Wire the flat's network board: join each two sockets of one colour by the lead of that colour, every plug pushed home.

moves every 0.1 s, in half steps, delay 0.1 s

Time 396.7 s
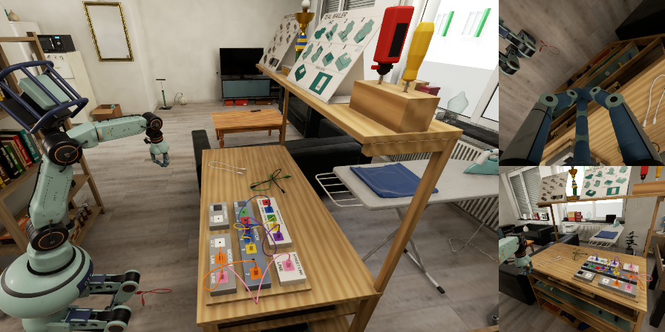C530 R394655518500598517587492549000t500493647i506504646m493504647e335596443

hold
hold
hold
R497522497497500503500t500503498i497498498m504498498
R495546495491500506500t500496499i503502499m498502499
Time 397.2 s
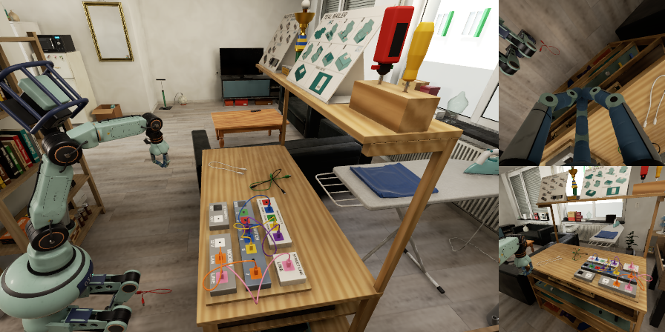C530 R393657518499599516587493549000t500493647i506504646m493504647e335596443

R494568491488502511500t500487500i511506501m490506500
R493584487485506514500t500484500i514508501m486508500
R492598485482514512500
R490606484482520510500
R488610482484524510500m498501500
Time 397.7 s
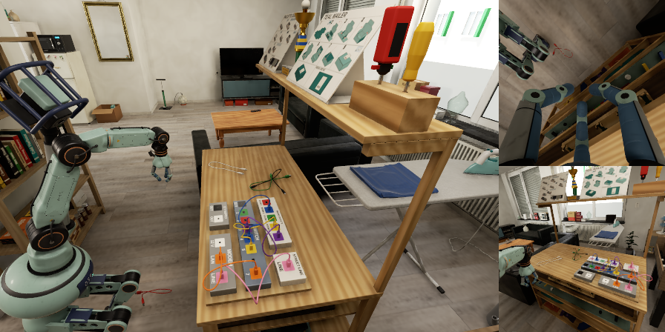C530 R391681514489599503591509540031t500476646i520512647m480512646e340600448

R488610482483526508500
R488612482483526506500t500501500
R490612482482528504500i500499500
R490610482484532504500i499499500
R488610482486534501500
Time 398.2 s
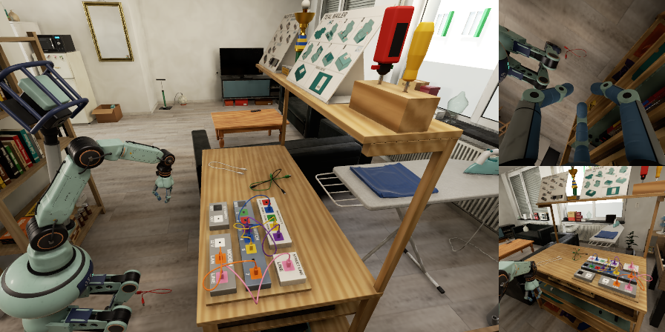C530 R388711509482598491597519513031t500477646i521512647m480512646e348608456

R488610482485534499500
R488610482485534497500
R490610482487534497500
R490608482489536496500
R488610482488536494500
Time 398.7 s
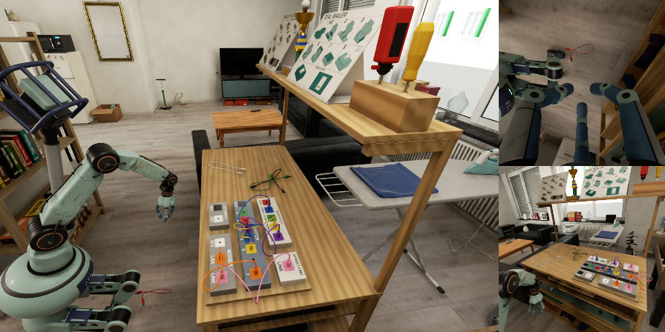C530 R384741503479597485596517478030t500477646i520511647m480512646e357620465

R488608482488534494500
R489610480488536494500
R489610480490536494500
R488612482492536494500
R488610482492534494500
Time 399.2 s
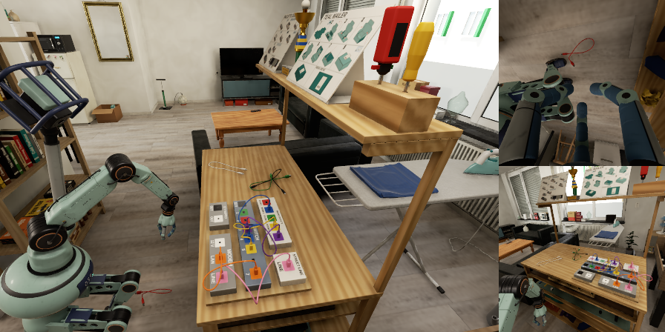C530 R381772498478596482584509446030t500477646i520511647m480512646e366637472

R490610482492534494500
R490608482494532493500
R488610482494532493500
R488610482494530493500
R490610482496528493500
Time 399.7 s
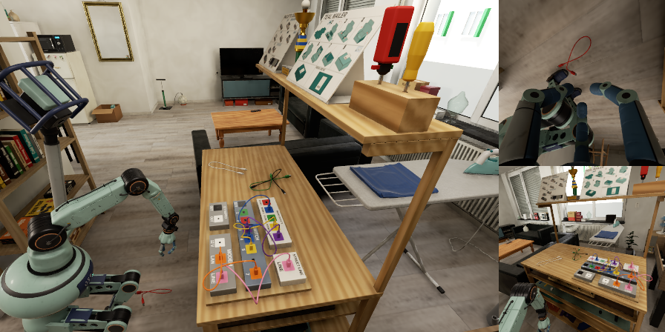C530 R377802493478596482564501423030t500477646i520511647m480512646e373660477

R488612482499528494500
R488610482499524494500
R487610480497520497500
R488610482497514497500
R488608484500510498500
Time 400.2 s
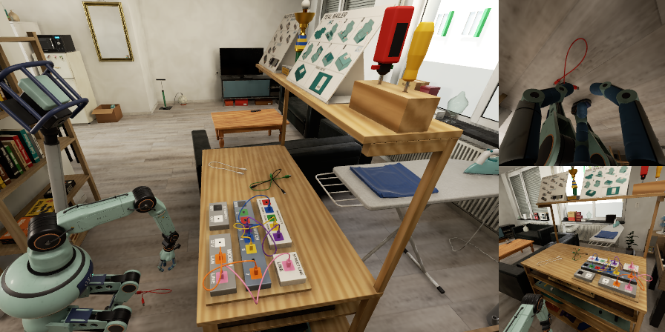C530 R374833488477596484546496411030t500477646i520511647m480512646e376688478

R488602484500506498500
R488594484
R489580488501502498500
R492564492
R494548493501502498500
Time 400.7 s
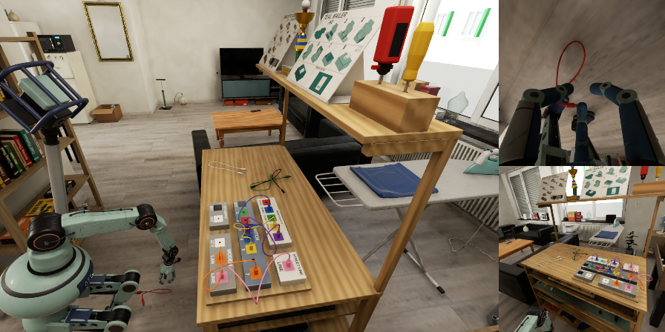C530 R371856484477596485543496410030t500477646i520511647m480512646e372711475

R497532495
R497518497
R498508499
hold
hold
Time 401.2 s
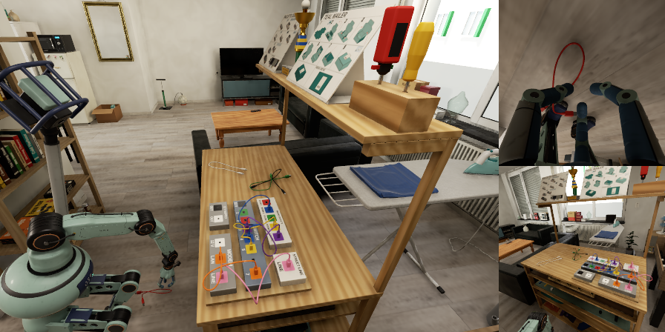C530 R370861484478596485542496409030t500477646i520511647m480512646e370716474

R496512499500502500500
R491526498500504500500
R485540495500506498500
R480552494500506498500
R478556493498506500500
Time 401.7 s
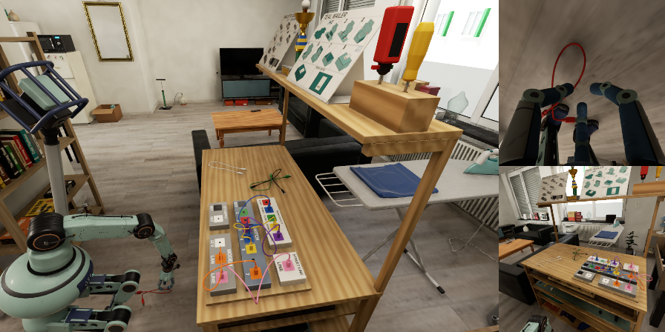C530 R367869483478596486539495408030t500477646i520511647m480512646e367724472

R480554492498506500500
R485548495500506500500
R489540496500506500500
R493528496
R495518497
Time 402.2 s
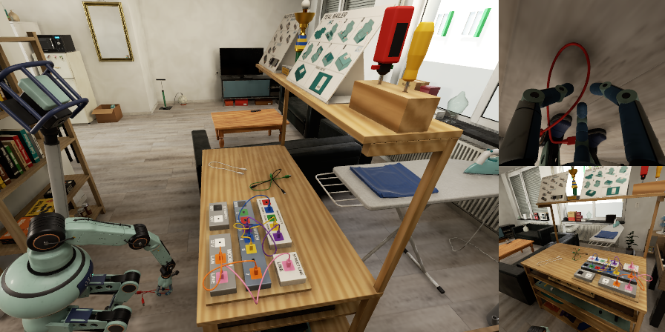C530 R363881481476596485534494406030t500477646i520511647m480512646e359738468

R498510500
hold
hold
Rt500504500i495497500m504498500
hold
Rt500504500m504498500
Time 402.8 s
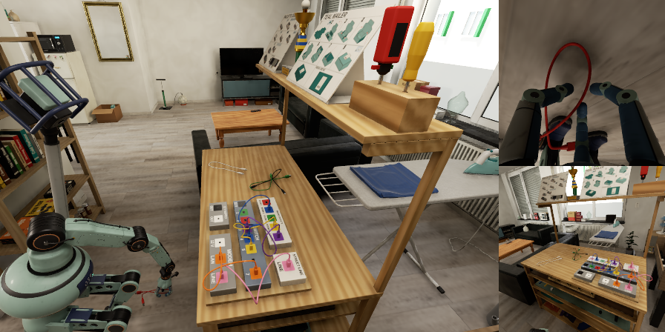C530 R362882481477596486534494406026t500479646i518510647m481511646e358739468

Rt500504500i495497499m504497500
Rt500504500i495497499m504497500
Rt500504500i496497500m504497500
Rt500504500i496498500m504498500
Rt500504500i496498500m504498500
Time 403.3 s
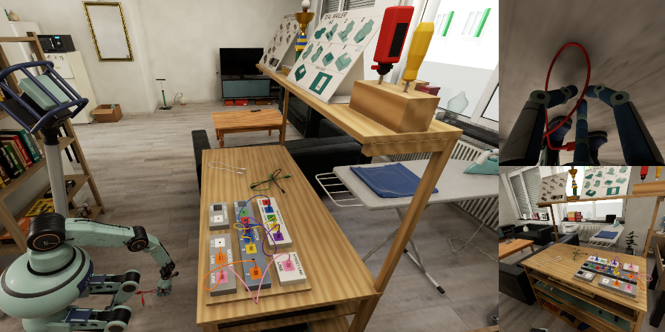C530 R362882481477596486534494406012t500485646i511506646m487507647e358739468

Rt500504500i496498500m504498500
Rt500504500i496498500m504497500
Rt500504500i496498500m505497500
Rt500504500i496497500m505497500
Rt500504500i495497500m505497500
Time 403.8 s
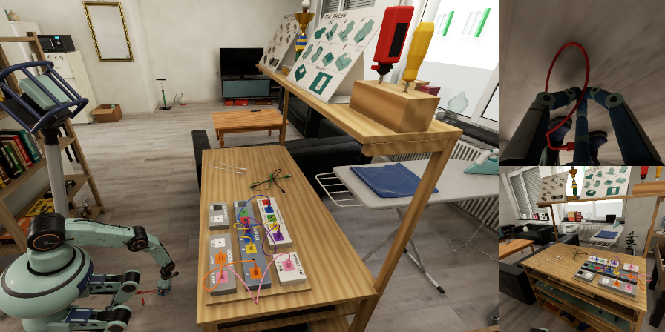C530 R362882481477596486534494406001t500491647i507504647m492504647e358739468

Rt500505500i494497499m506497499
Rt500506500i494497499m507496499
Rt500506499
Rt500504498i493496497m506497497
R502496500t500509495i487492492m513493492
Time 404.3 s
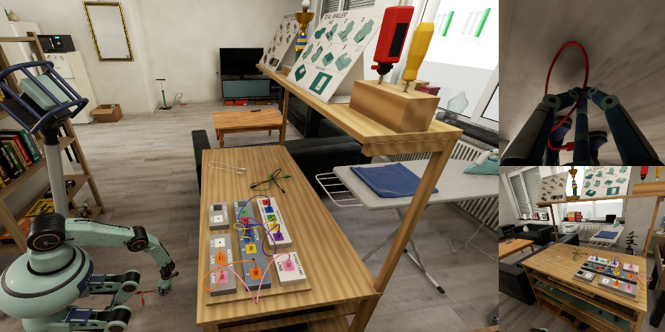C530 R362882481477596486534494406000t500494648i506504650m494503650e358739468

R502490500t500514493i482489488m518490488
R502480500t500515492i480488486m519489487
R504472499
R506460501
R506454501
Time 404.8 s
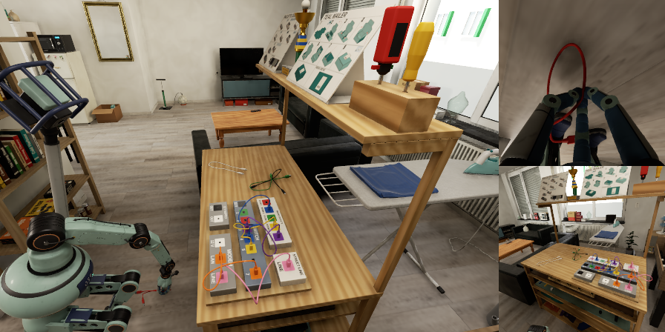C530 R363877481477596486534494406000t500494648i505503649m495503649e363731470

R507452503
R504458501
R504470501
R504480499
R502490500
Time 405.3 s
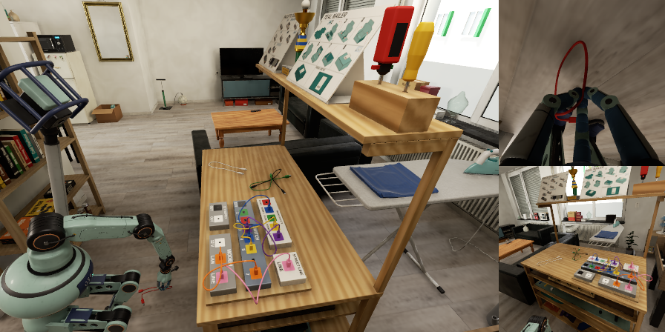C530 R365867481477596486534494406000t500494648i505503649m495503649e369720473

hold
hold
hold
R502492501
R505480503
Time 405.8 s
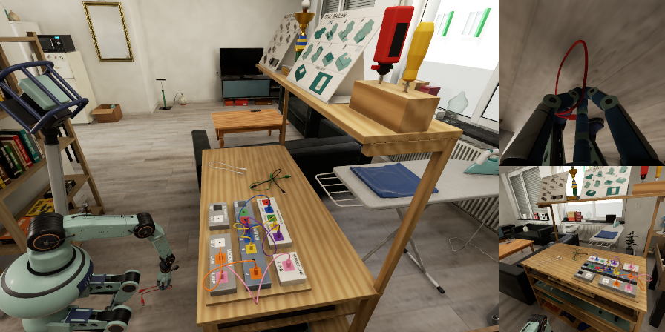C530 R365866481477596486534494406000t500494648i505503649m495503649e369720473

R510468506
R512458507
R512444509
R513434511500498502500
R518424514500496502500
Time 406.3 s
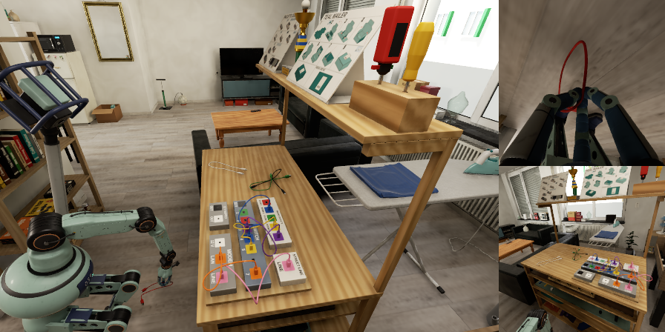C530 R368854483477596486534495406000t500494648i505503649m495504649e373706475

R518416516
R516410517500498500500
R516408517
R516410517498498500500
R516410517496498501500
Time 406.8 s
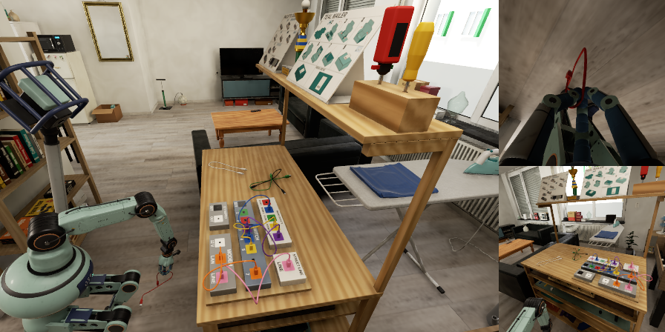C530 R373831488477596486536495407000t500494648i505503649m495504649e376683478

R514410517
R514410517496500501500
R514412517494500501500
R514410517
R513408520496500501500
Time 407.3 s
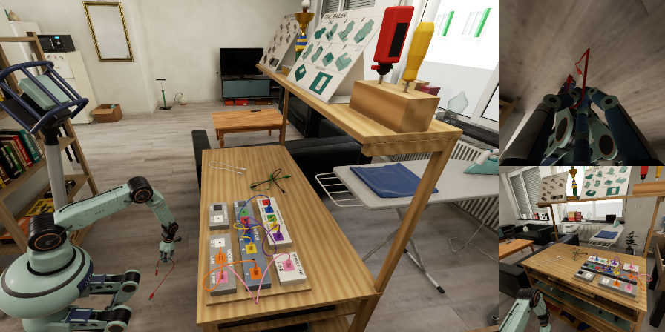C530 R377806493478596483537492407000t500494648i505503649m495504649e373661478

R510410518496500501500
R512410518496500499500
R512410518
R512408518496502499500
R512410518
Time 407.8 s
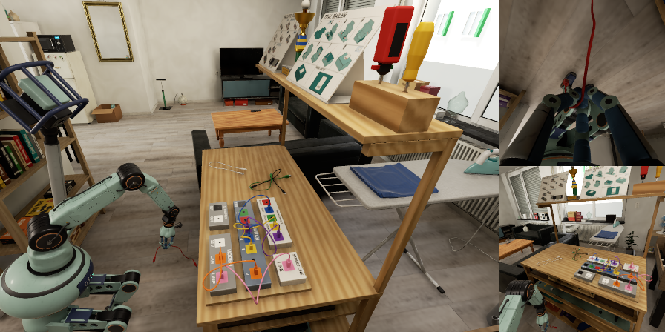C530 R380781498479596480537489408000t500494648i505503649m495504649e367643475

R510410516498502499500
R510410516498502499500
R510410516498502499500
R510410518498502499500
R510410518498502499500
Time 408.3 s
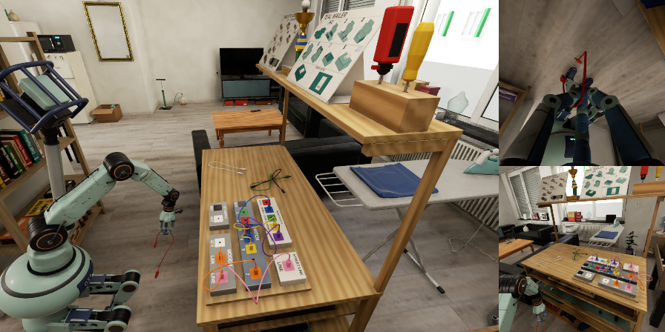C530 R383756502480596479535486407000t500494648i505503649m495504649e360627470

R510410516500504498500
R509408514500504498500
R508408515501502496500
R508408517501502496500
R508410515501504496500
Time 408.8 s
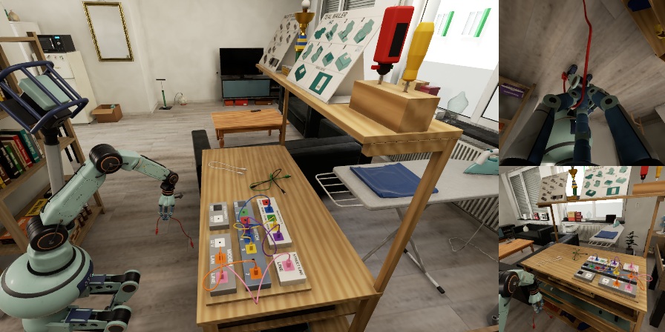C530 R386728507483596480531486406000t500494648i505503649m495503649e353616464

R509410514503504495500
R509410514505504495500
R508408515505504495500
R507408513507502494500
R507408513507502494500
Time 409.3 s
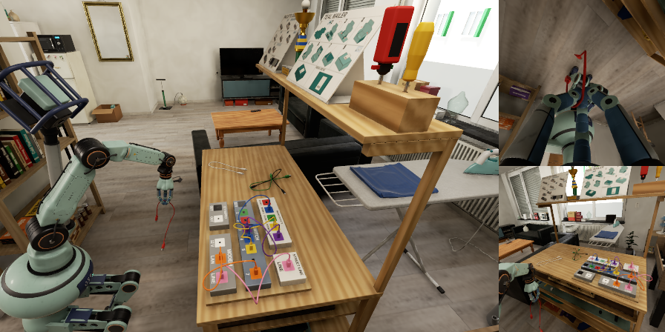C530 R388706511487598484527488405000t500494648i505503649m495504649e346607457

R507410513508502492500
R505418511508502492500
R504424509509502494500
R506434507509502494500
R506442507509502494500
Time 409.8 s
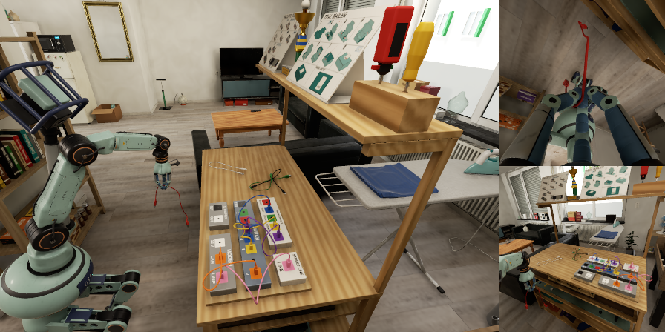C530 R390682514495600493525495403000t500494648i505503649m495504649e340601451

R503452505509500494500
R501462504507500494500
R501472504505500495500
R500480502503500497500
R500488502503500497500
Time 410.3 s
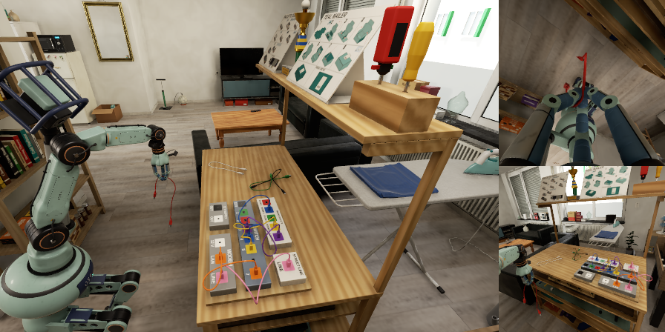C530 R391672515499600499524499403000t500494648i505503649m495504649e337599448

R500492500
hold
hold
hold
hold
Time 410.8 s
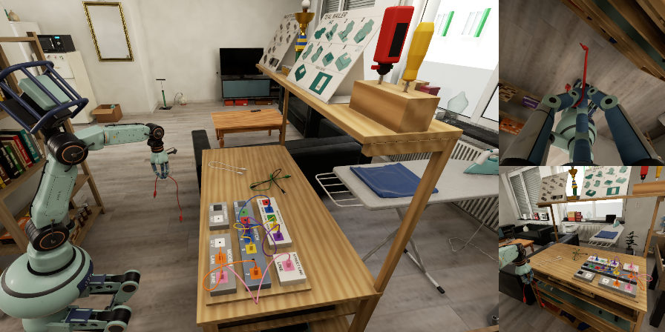C530 R391671515500600500524500403000t500494648i505503649m495504649e336598447

hold
hold
hold
hold
hold
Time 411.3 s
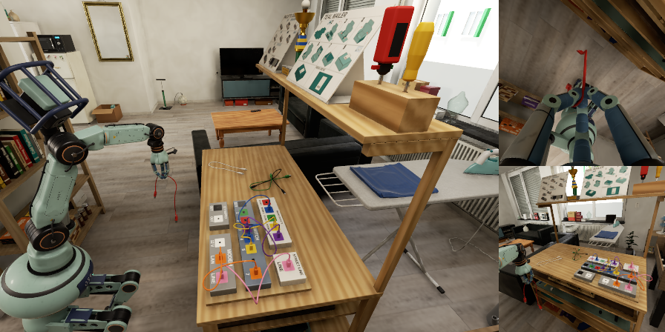C530 R391671515500600500524500403000t500494648i505503649m495504649e336598447

hold
hold
hold
hold
hold
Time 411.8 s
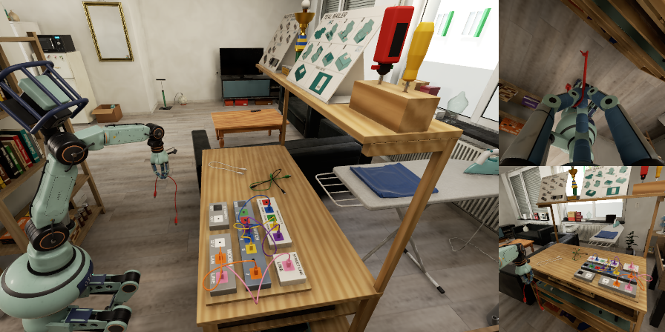C530 R391671515500600500524500403000t500494648i505503649m495504649e336598447

hold
hold
hold
hold
hold
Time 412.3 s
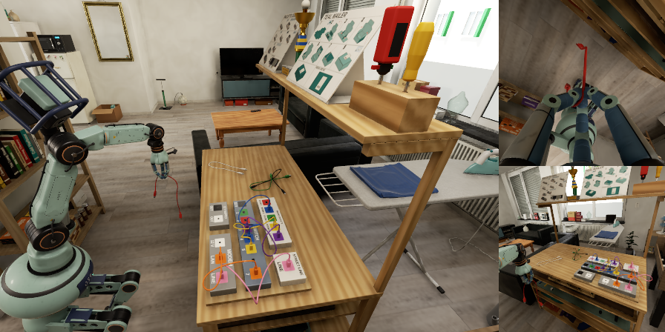C530 R391671515500600500524500403000t500494648i505503649m495504649e336598447

hold
hold
hold
hold
hold
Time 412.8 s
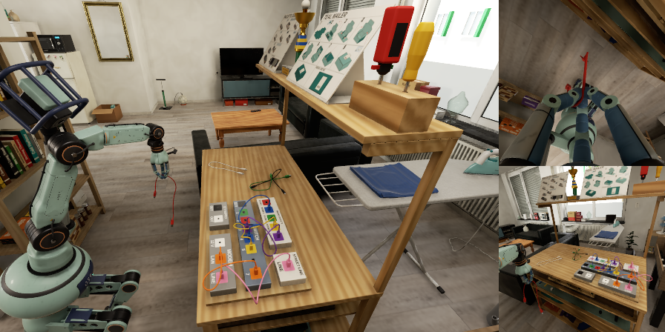C530 R391671515500600500524500403000t500494648i505503649m495504649e336598447

hold
hold
hold
hold
hold
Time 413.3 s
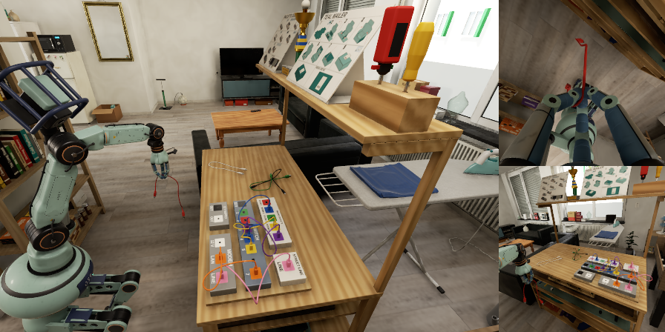C530 R391671515500600500524500403000t500494648i505503649m495504649e336598447

hold
hold
hold
hold
hold
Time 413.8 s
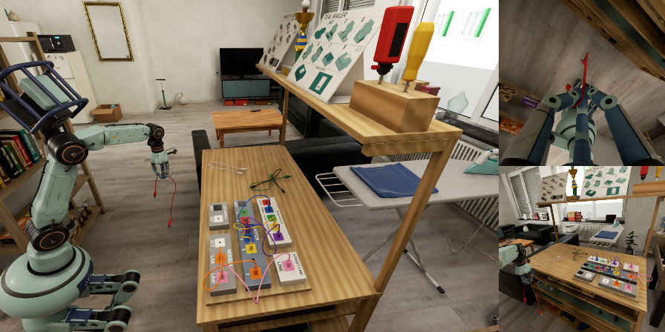C530 R391671515500600500524500403000t500494648i505503649m495504649e336598447

hold
hold
hold
hold
hold
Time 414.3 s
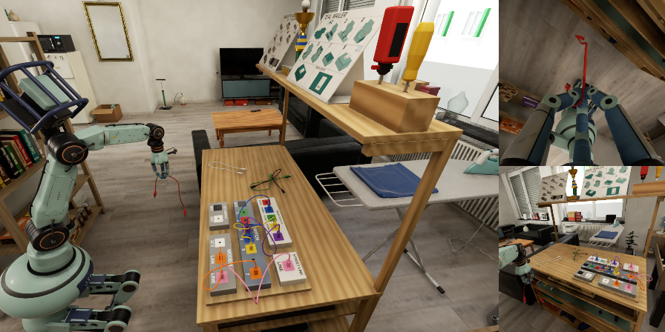C530 R391671515500600500524500403000t500494648i505503649m495504649e336598447

hold
hold
hold
hold
hold
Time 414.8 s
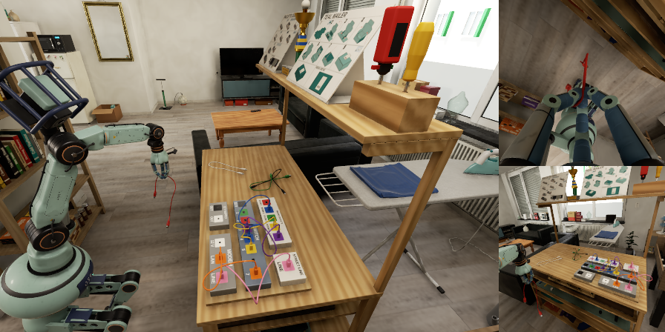C530 R391671515500600500524500403000t500494648i505503649m495504649e336598447

R500498500
R500492500e500494502
R500484500e499486502
R500476500e497478503
R498468500e495470503
